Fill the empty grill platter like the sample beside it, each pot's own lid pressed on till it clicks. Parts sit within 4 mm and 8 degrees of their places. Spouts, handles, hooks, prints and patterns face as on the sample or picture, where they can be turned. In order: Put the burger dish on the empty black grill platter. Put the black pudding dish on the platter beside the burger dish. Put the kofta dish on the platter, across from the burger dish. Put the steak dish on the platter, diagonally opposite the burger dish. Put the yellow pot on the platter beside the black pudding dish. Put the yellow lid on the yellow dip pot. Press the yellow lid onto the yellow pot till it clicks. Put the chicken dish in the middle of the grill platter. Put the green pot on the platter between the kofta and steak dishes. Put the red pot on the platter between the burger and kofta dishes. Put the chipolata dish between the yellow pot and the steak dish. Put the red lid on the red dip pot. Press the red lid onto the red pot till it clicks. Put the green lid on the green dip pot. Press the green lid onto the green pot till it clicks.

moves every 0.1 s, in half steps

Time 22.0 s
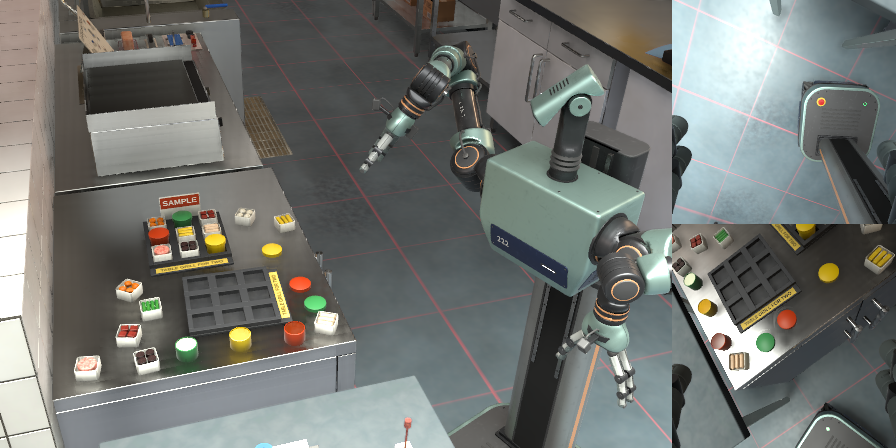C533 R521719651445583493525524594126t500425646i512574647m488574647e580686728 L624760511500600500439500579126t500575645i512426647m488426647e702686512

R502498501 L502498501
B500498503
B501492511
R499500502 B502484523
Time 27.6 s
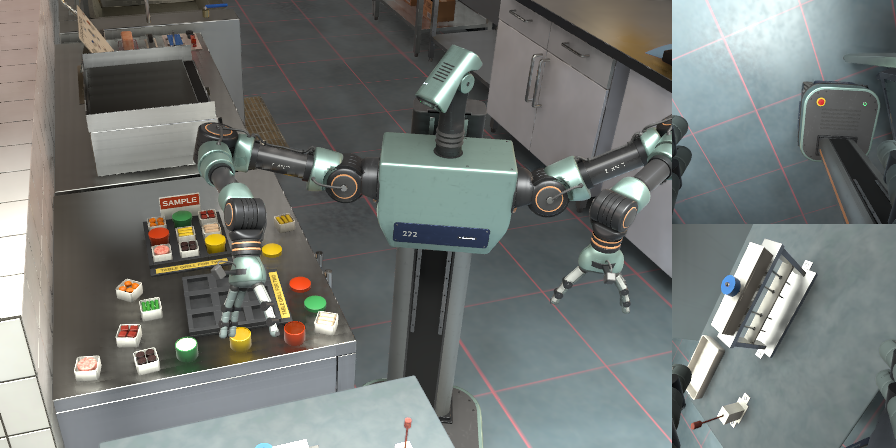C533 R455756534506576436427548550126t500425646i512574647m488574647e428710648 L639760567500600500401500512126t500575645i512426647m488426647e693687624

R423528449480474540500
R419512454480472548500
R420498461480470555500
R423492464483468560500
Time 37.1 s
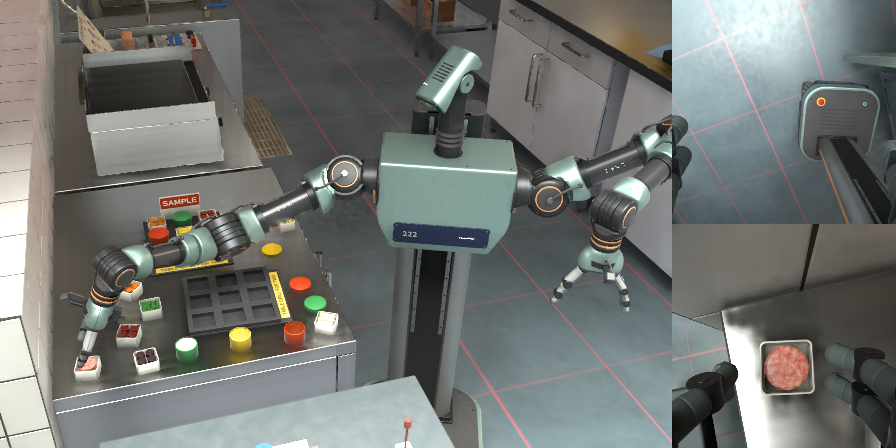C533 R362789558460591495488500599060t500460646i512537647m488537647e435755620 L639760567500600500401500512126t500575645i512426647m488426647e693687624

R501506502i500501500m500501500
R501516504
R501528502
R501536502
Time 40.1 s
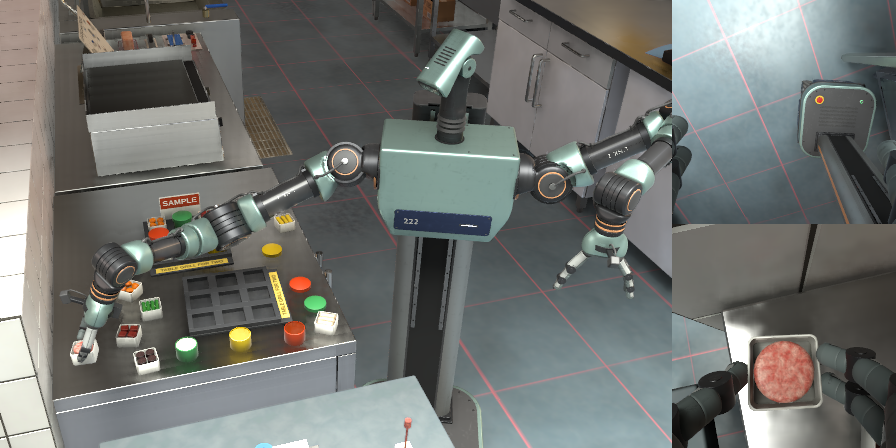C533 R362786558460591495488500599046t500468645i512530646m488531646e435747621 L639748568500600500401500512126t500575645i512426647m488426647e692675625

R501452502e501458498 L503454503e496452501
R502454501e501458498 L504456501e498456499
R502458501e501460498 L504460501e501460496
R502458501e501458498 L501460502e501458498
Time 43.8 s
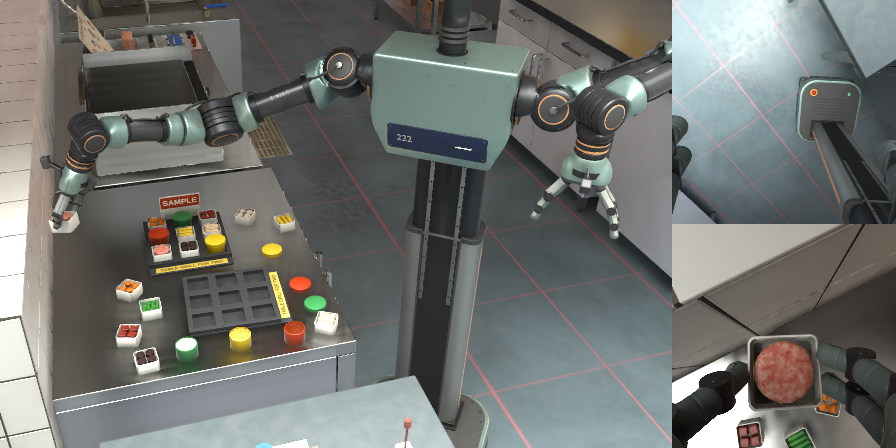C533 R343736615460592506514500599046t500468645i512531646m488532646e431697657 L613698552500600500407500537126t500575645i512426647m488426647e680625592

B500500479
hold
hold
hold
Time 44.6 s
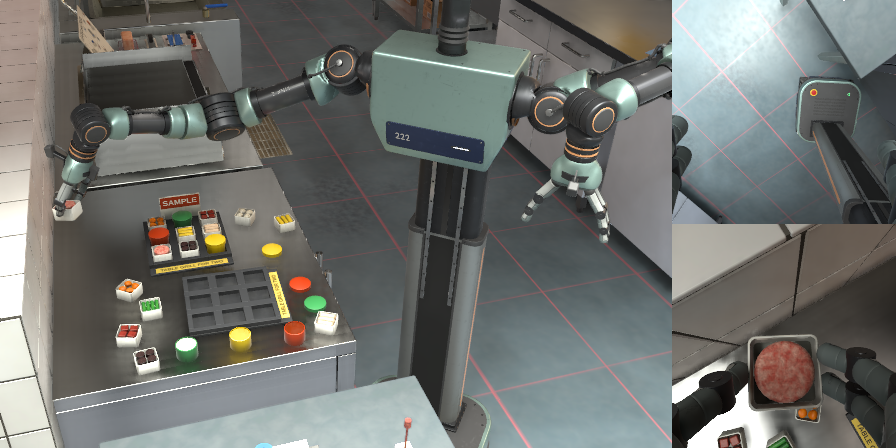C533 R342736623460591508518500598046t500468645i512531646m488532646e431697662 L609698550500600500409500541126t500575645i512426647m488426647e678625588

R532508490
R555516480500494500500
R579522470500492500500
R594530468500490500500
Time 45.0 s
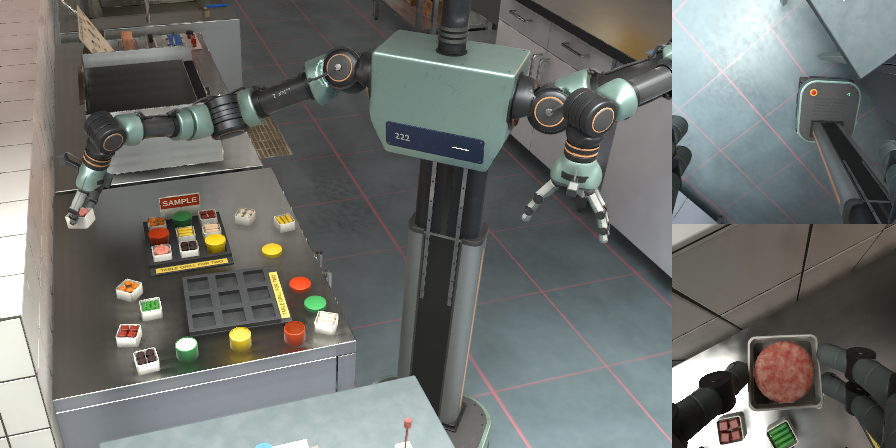C533 R353740619460591506514499599046t500468645i512531646m488532646e433700670 L609698550500600500409500541126t500575645i512426647m488426647e678625588

R597532471498490499500
R601534473498490499500
R601534473501490498500
R603534475501490498500
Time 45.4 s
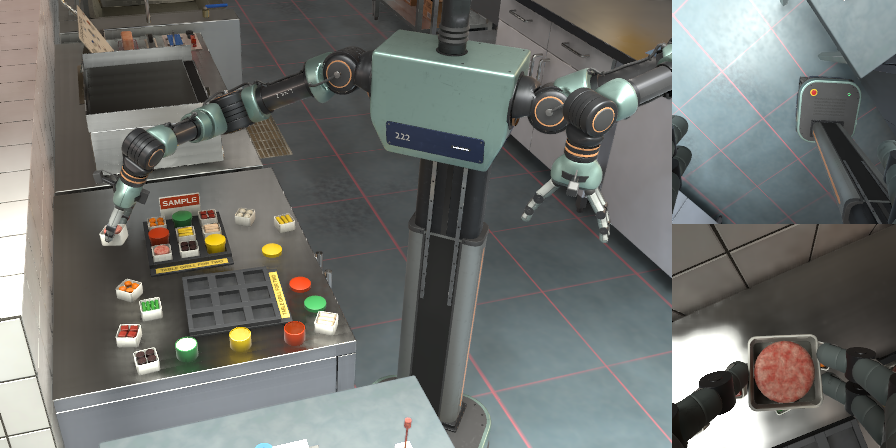C533 R373748613459591503507499600046t500468645i512531646m488532646e436702680 L610698550500600500409500541126t500575645i512426647m488426647e678625588

R602534477499490498500
R599534480498490499500
R598536484500490500500
R601538489501490498500
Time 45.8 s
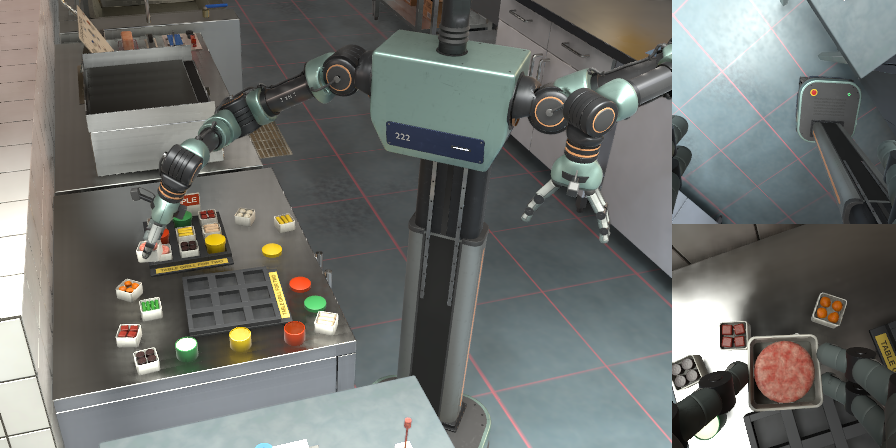C533 R394755608459591500499500600046t500468645i512531646m488532646e440708685 L610698550500600500409500541126t500575645i512426647m488426647e678625588

R602538492501488498500
R602538493500488500500
R601540495500490500500
R598540499500490500500
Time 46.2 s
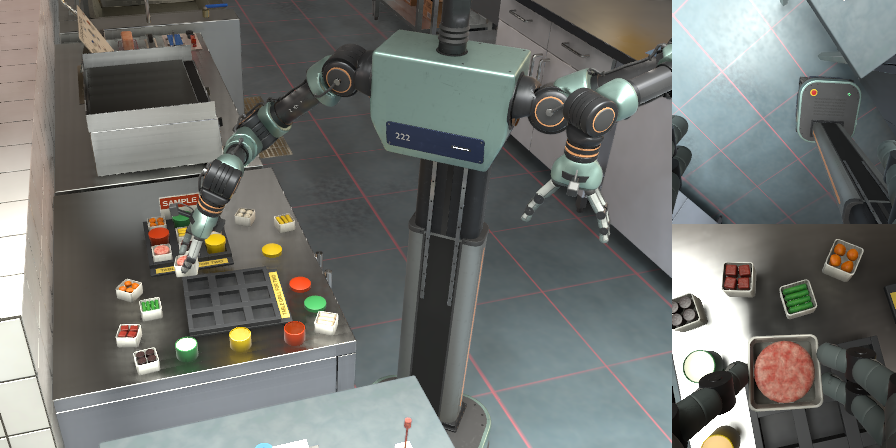C533 R415764606459591497491499600046t500468645i512531646m488532646e451720686 L610698550500600500409500541126t500575645i512426647m488426647e678625588

R602542500501490498500
R599544503501490498500
R596546506500490500500
R597550509500490500500
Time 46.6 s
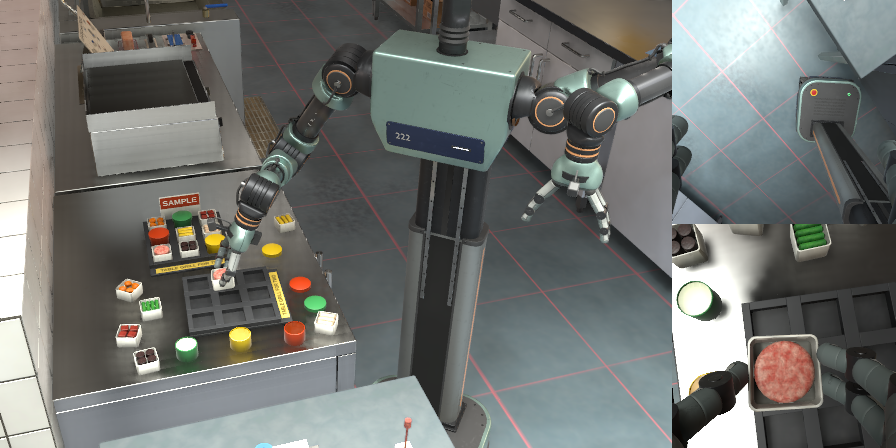C533 R436774607460591494484499599046t500468645i512531646m488532646e473736687 L610698550500600500409500541126t500575645i512426647m488426647e678625588

R592550512500490500500
R584550511500490500500
R570546511500492500500
R549536510500494500500
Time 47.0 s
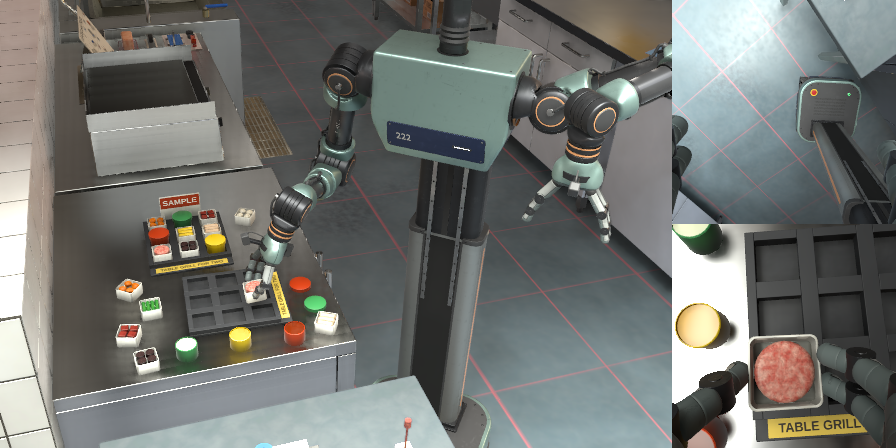C533 R452783608460591492478499598046t500468645i512531646m488532646e502743688 L610698550500600500409500541126t500575645i512426647m488426647e678625588

R529524506
R512512503498498499500
hold
hold
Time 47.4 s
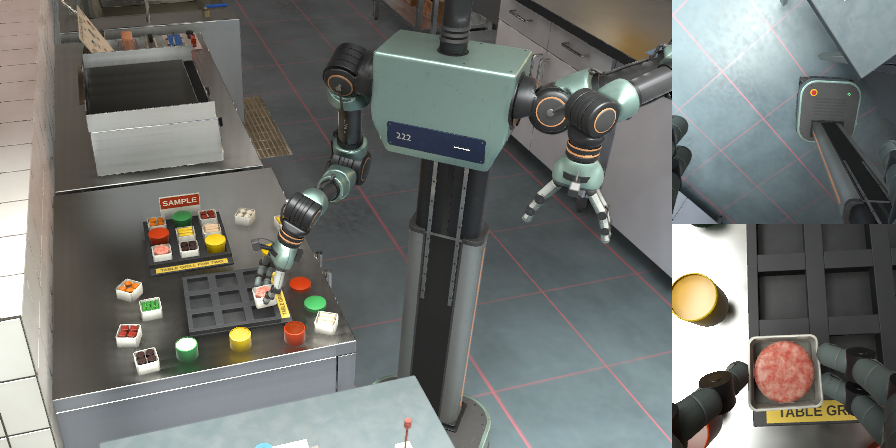C533 R457788609460591490475500597046t500468645i512531646m488532646e509743689 L610698550500600500409500541126t500575645i512426647m488426647e678625588

hold
hold
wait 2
R499500502
R497500503
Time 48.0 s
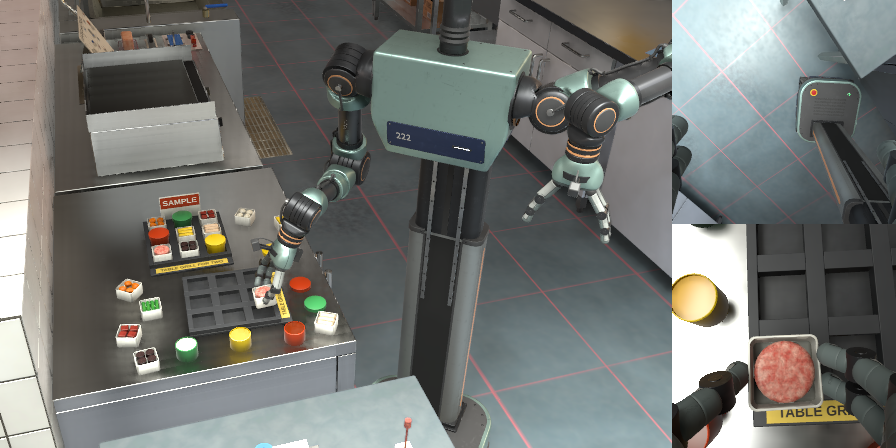C533 R457788609461591490476500597046t500468645i512531646m488532646e509743689 L610698550500600500409500541126t500575645i512426647m488426647e678625588

R497500503
hold
hold
hold
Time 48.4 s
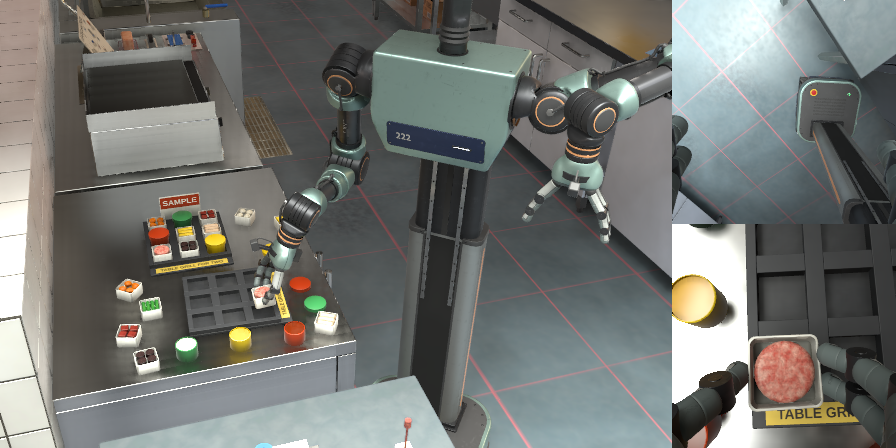C533 R457788609461591490476500597046t500468645i512531646m488532646e508743689 L610698550500600500409500541126t500575645i512426647m488426647e678625588

R499502502501500504500
R499506502504500507500
R501510502505502512500
R502510501504500514500
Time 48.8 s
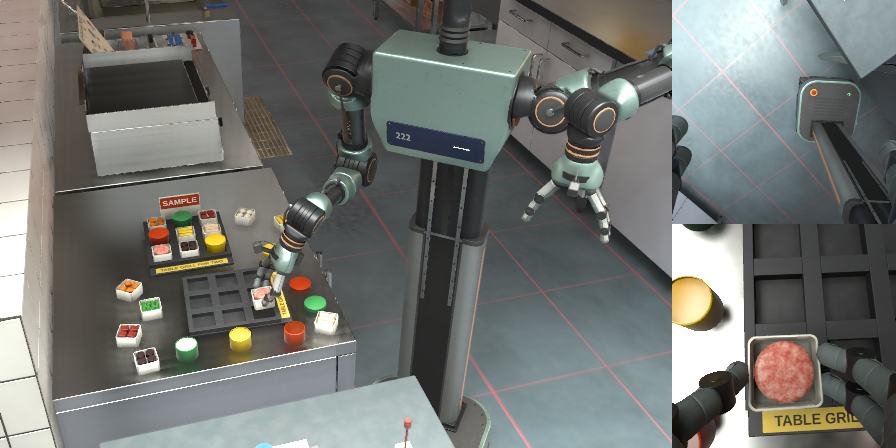C533 R457789609456590492476497597046t500468645i512531646m488532646e514743687 L610698550500600500409500541126t500575645i512426647m488426647e678625588

R503520503503500511500
R501526502504500509500
R499526502502500507500
R499520502
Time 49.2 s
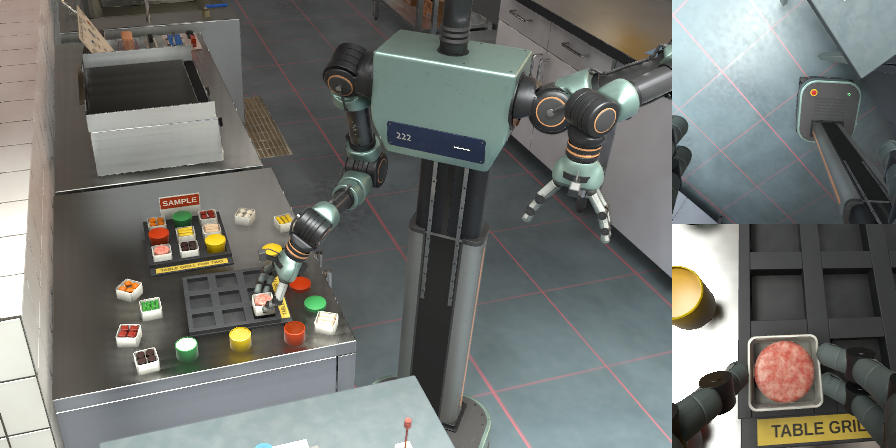C533 R457794609450586495476492597046t500468645i512531646m488532646e520743684 L610698550500600500409500541126t500575645i512426647m488426647e678625588

R499516502
R499518502
R499514502
R499510502
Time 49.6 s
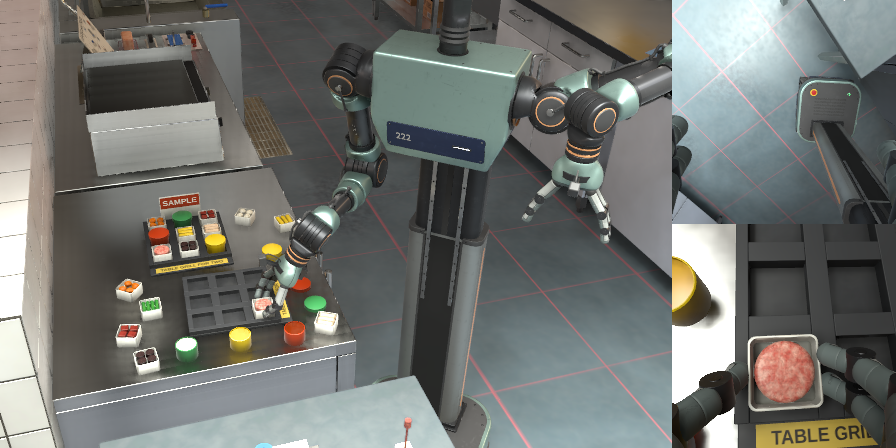C533 R457798609450586495476492597046t500468645i512531646m488532646e520743684 L610698550500600500409500541126t500575645i512426647m488426647e678625588

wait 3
Rt500502500i500499500m500498500
Rt500501500i500500501m500499500
R499496502t500498500i500502500m500502500
Rt500497500i500503500m500503500
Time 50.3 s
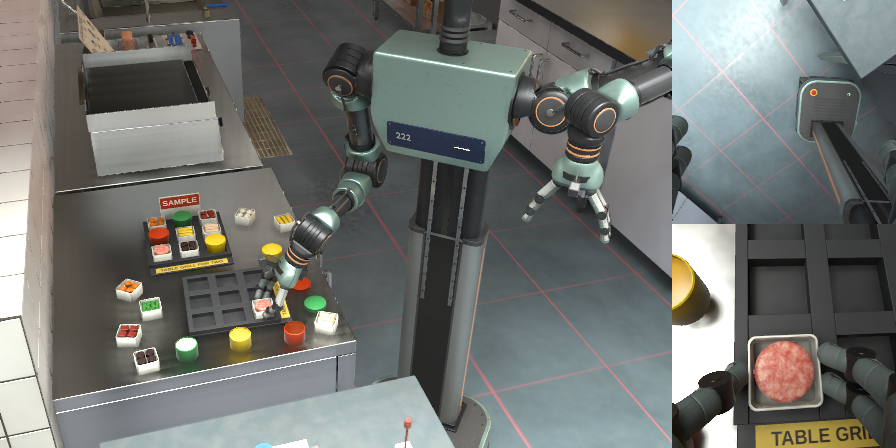C533 R457798609450586495476492597048t500467646i512531647m488533647e520743684 L610698550500600500409500541126t500575645i512426647m488426647e678625588

R499494502t500496500i500504500m500504500
R499488502t500495500i500505500m500504500
R499478504
R496470501
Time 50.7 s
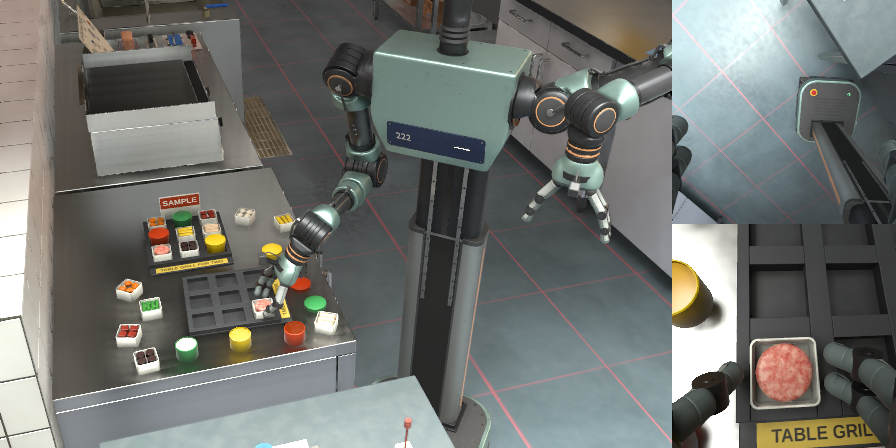C533 R457796609450586495476492597057t500462645i512536647m488537647e520743685 L610698550500600500409500541126t500575645i512426647m488426647e678625588

R471466484499498498500
R444470463499496496500
R421480449499496496500
R413490442499494496500
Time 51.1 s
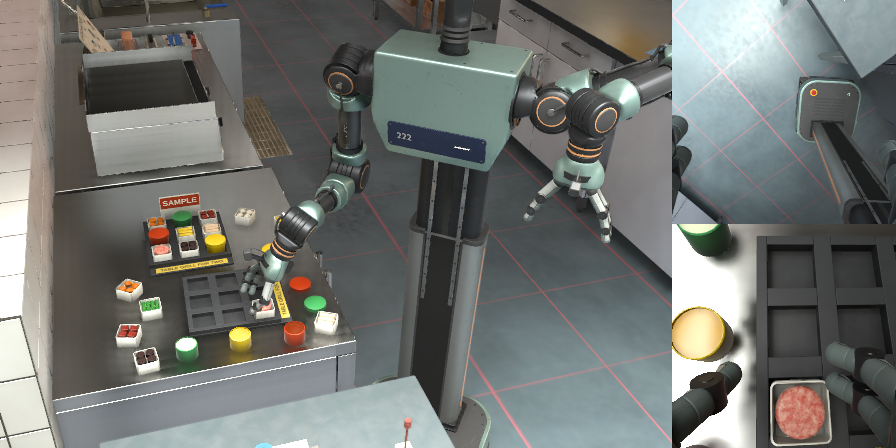C533 R447790602452587493474493596058t500462645i512537647m488537647e505745680 L610698550500600500409500541126t500575645i512426647m488426647e678625588

R411494441497494495500
R413496442497494495500
R411496441497494495500
R411496441497494495500
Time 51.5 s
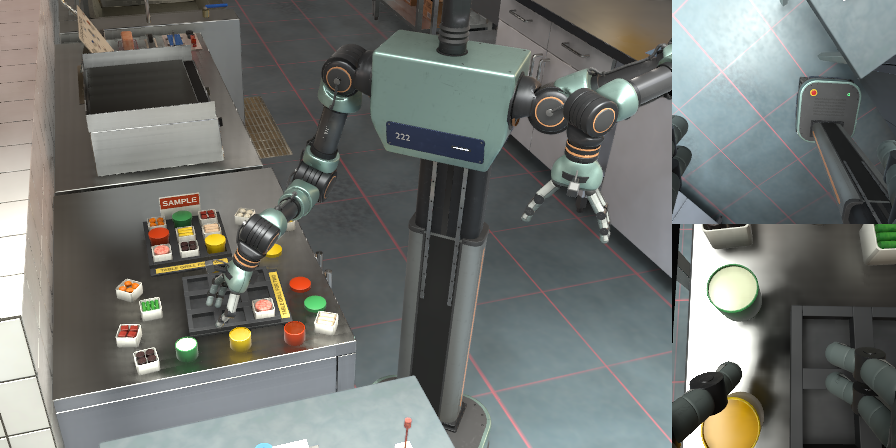C533 R429790589455589490470496595058t500462645i512537647m488537647e484744669 L610698550500600500409500541126t500575645i512426647m488426647e678625588

R411496441497494495500
R411498441499494496500
R413500442499494496500
R415500441497494495500
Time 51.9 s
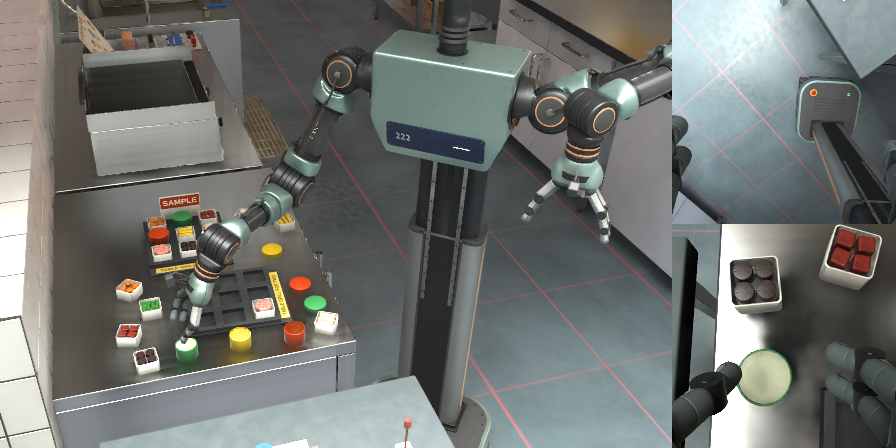C533 R410790576459591488466497594058t500462645i512537647m488537647e471738654 L610698550500600500409500541126t500575645i512426647m488426647e678625588

R420498446497494495500
R430498453497494497500
R452500470
R470498481500498500500
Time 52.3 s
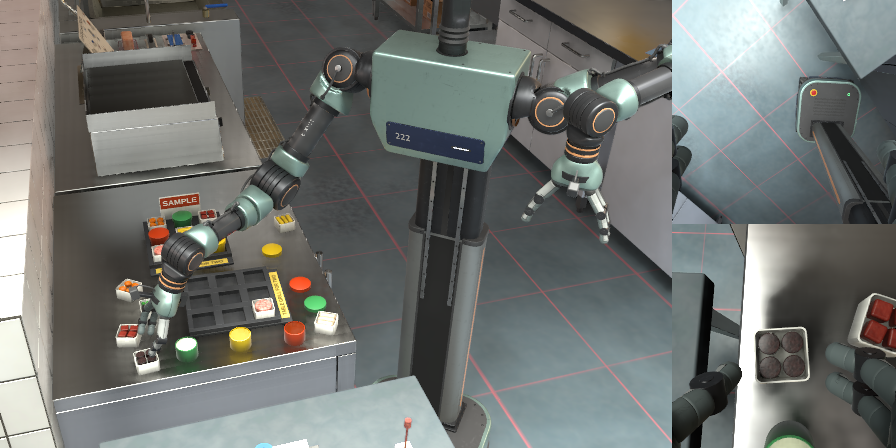C533 R395790566462591485462500593058t500462645i512537647m488537647e463731640 L609698550500600500409500541126t500575645i512426647m488426647e678625588

R488498492
R498498499
hold
hold
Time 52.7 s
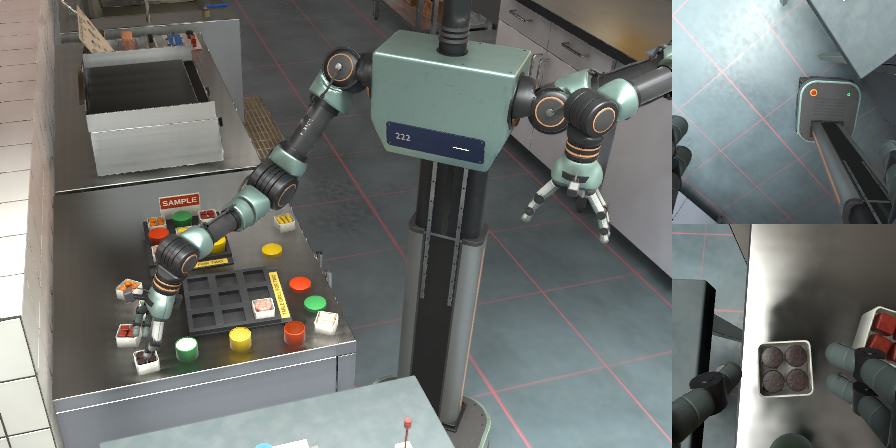C533 R393790565462591485462499592058t500462645i512537647m488537647e462729638 L610698550500600500409500541126t500575645i512426647m488426647e678625588

hold
R501506502
R501516502
R503528503498498499500
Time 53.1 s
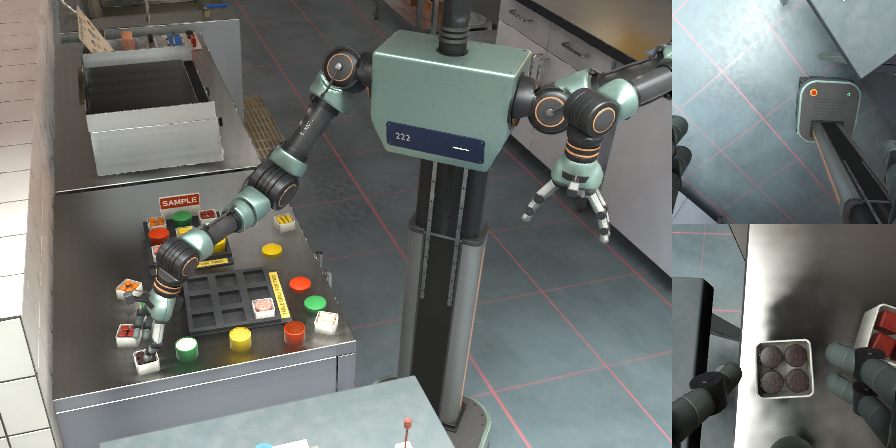C533 R394793565462591485462499592058t500462645i512537647m488537647e462729637 L610698550500600500409500541126t500575645i512426647m488426647e678625588

R502532501
R501534502
R501530502t500504500i500496500m500496500
R501522502t500511500i500489500m500489500
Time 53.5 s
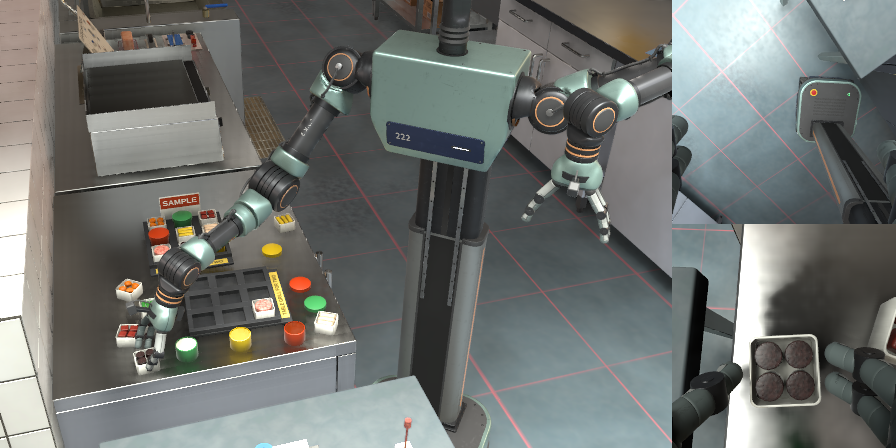C533 R394800565463591484461500592055t500463646i512535647m488536647e463729636 L610698550500600500409500541126t500575645i512426647m488426647e678625588

R499512502t500504500i500497500m500497500
Rt500502500i500498500m500498500
R501502502t500503499i500498499m500498499
Rt500506499i500495499m500496499
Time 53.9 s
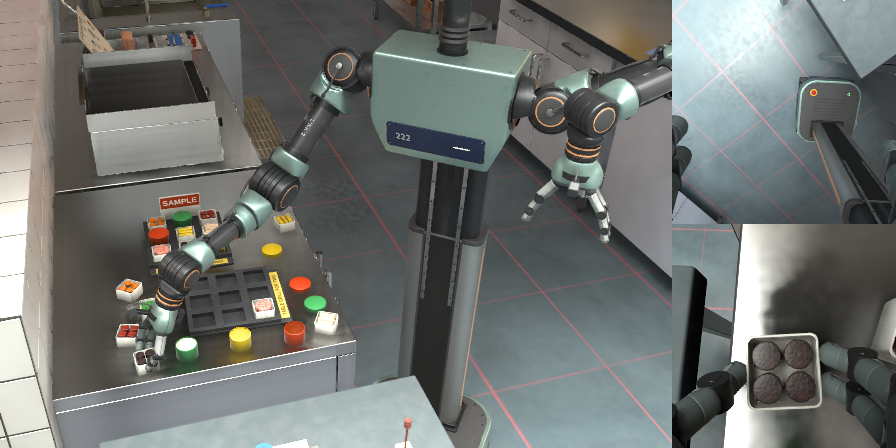C533 R394801565463591484461500592048t500467645i512532647m488532646e463729635 L610698550500600500409500541126t500575645i512426647m488426647e678625588

hold
hold
R501496502
R501492502
R501480502
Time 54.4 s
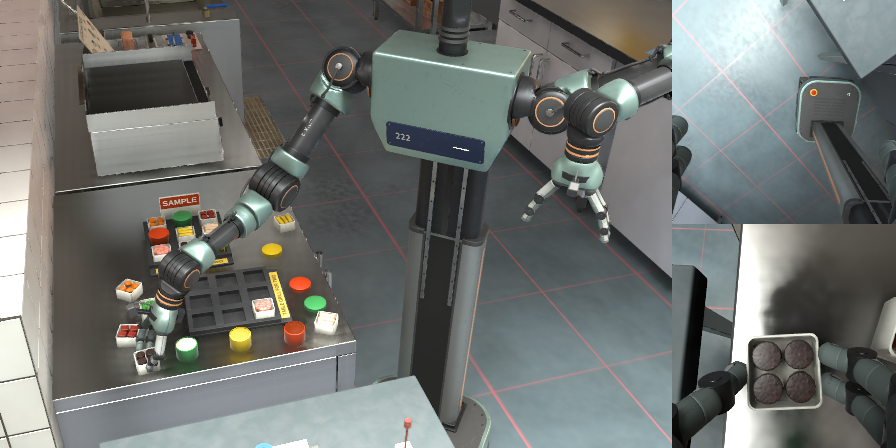C533 R394800565463591484461500592047t500468645i512531646m488532646e463729635 L610698550500600500409500541126t500575645i512426647m488426647e678625588

R505464505500502500500
R517446521500504500500
R534436541500504500500
R554446559500504500500
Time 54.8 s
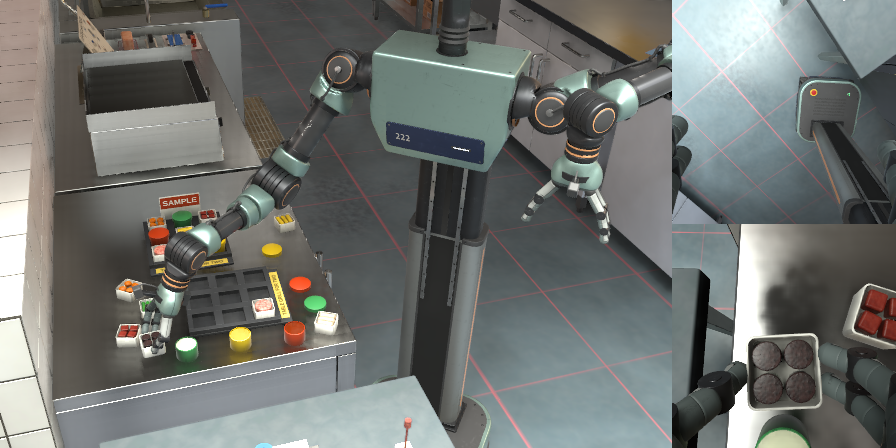C533 R399789570462591485463500593047t500468645i512531646m488532646e464732644 L610698550500600500409500541126t500575645i512426647m488426647e678625588

R567462571500504500500
R573478579500506500500
R575488581500506500500
R573494579501506498500
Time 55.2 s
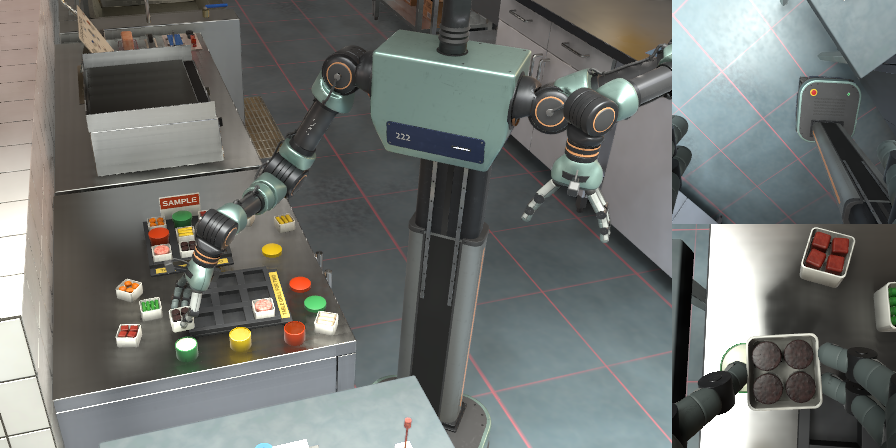C533 R414785586461591486467500594047t500468645i512531646m488532646e468737664 L610698550500600500409500541126t500575645i512426647m488426647e678625588

R575498580501506498500
R575500580
R575500580500504500500
R573500579500506500500
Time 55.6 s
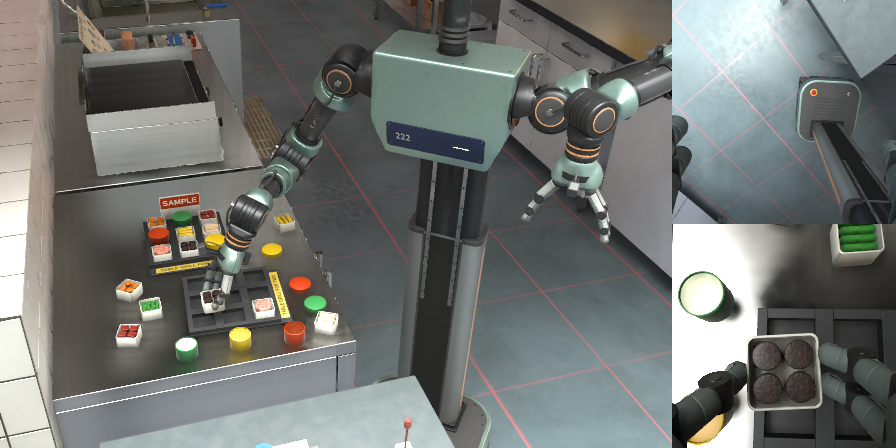C533 R430785603461591487470500595047t500468645i512531646m488532646e472736685 L610698550500600500409500541126t500575645i512426647m488426647e678625588

R573500579500506500500
R573502579501506498500
R574504577501506498500
R565506570
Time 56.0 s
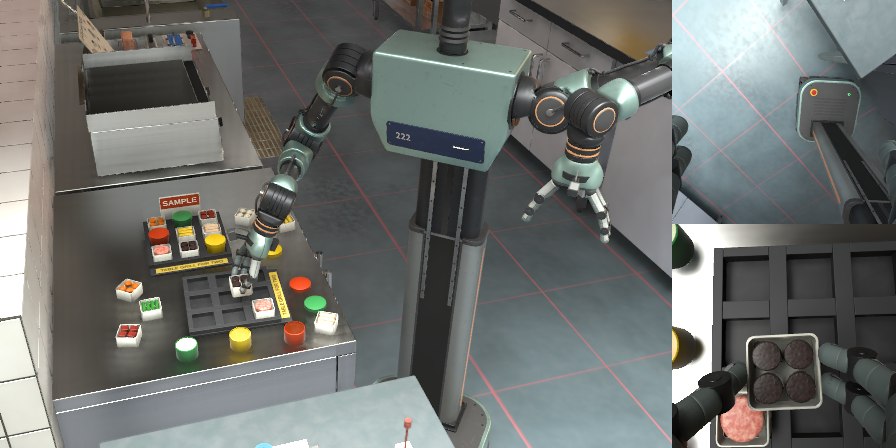C533 R445786619461591489474500597047t500468645i512531646m488532646e479732702 L610698550500600500409500541126t500575645i512426647m488426647e678625588

R559508564500504500500
R541508545
R527508529
R511504512
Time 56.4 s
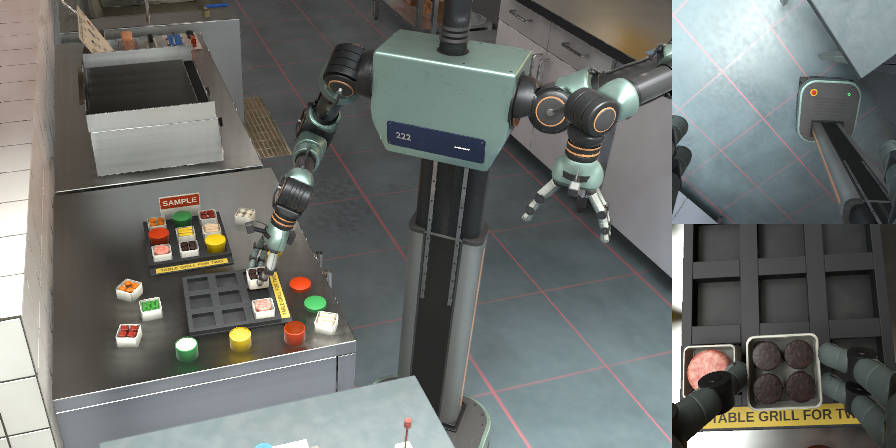C533 R453787627460591489476501597047t500468645i512531646m488532646e487728711 L610698550500600500409500541126t500575645i512426647m488426647e678625588

hold
hold
R499498502
hold
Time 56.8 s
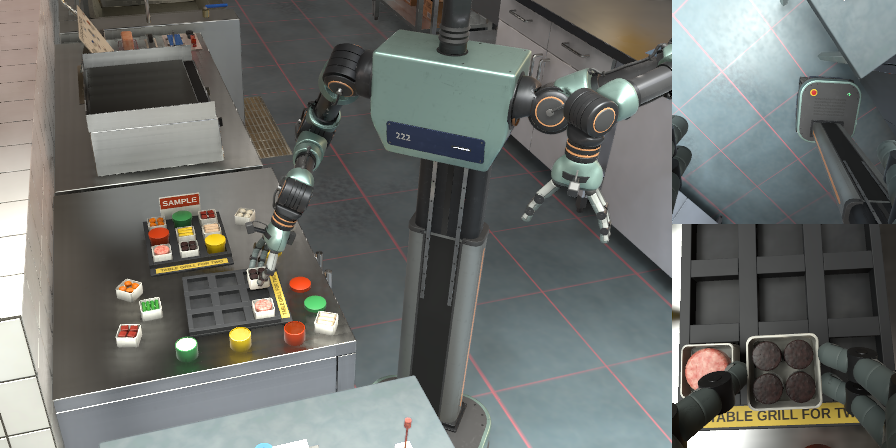C533 R452788627461591490475500597047t500468645i512531646m488532646e487728712 L610698550500600500409500541126t500575645i512426647m488426647e678625588

R501498502500502500500
hold
hold
R500508500
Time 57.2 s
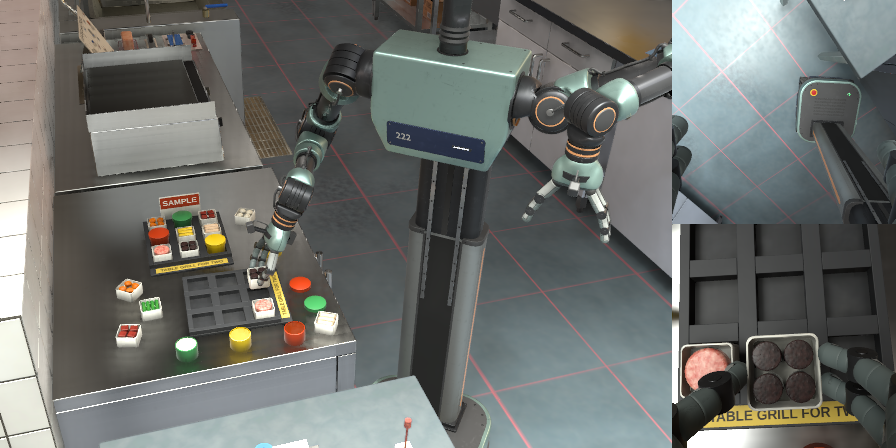C533 R453788627460591490476500597047t500468645i512531646m488532646e488728712 L610698550500600500409500541126t500575645i512426647m488426647e678625588

R500518500502500501500
R499526502
R499528502
R499526502
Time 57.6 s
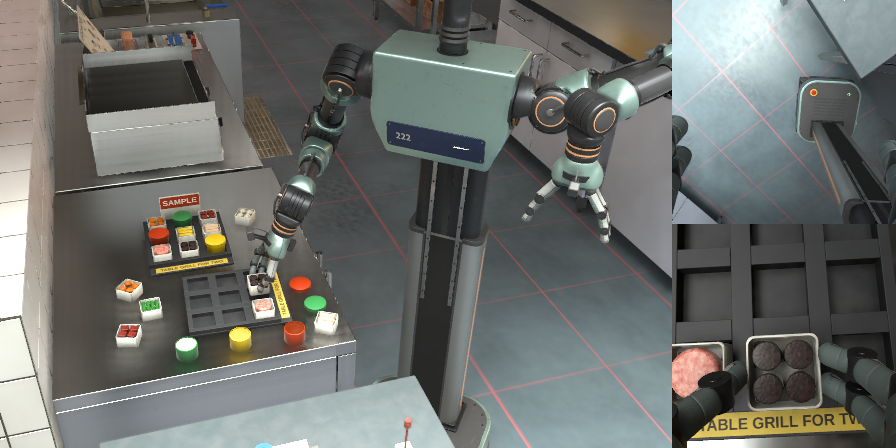C533 R452793627460591491476499597047t500468645i512531646m488532646e492730710 L610698550500600500409500541126t500575645i512426647m488426647e678625588

R499522502
R499518502
R499516502
R502514501
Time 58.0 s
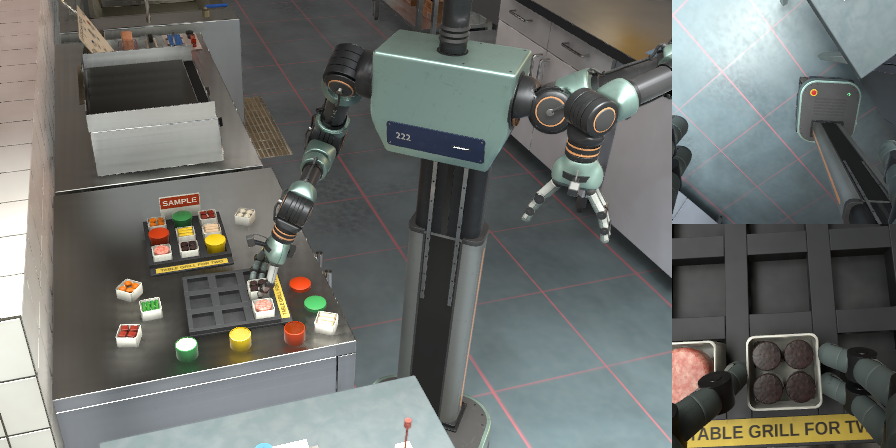C533 R452797627460591491476499597047t500468645i512531646m488532646e494732709 L610698550500600500409500541126t500575645i512426647m488426647e678625588

R502512501
hold
R499500502
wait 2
Rt500502500i500498500m500498500
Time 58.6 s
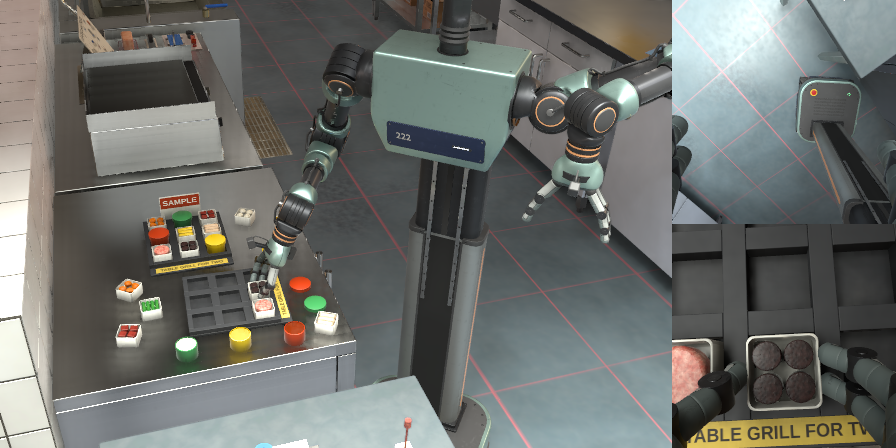C533 R453799627460591491476499597047t500467645i512531646m488531646e496732708 L610698550500600500409500541126t500575645i512426647m488426647e678625588

R499498502t500501500i500500501m500500501
Rt500499500i500502500m500502500
R499496502t500497500i500503500m500503500
R499494502t500497500m500503500
